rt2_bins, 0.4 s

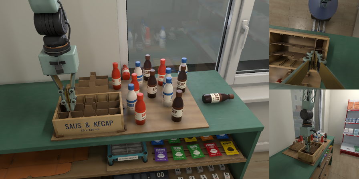R 675 -58 100, 0 0 -100, 0 100 0, 2. Base. Camera -77 -256 647, 83 -7 -55, -10 -99 -2

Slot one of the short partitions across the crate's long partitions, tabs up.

0 128 128 128 128 127 128 232 128 128 128
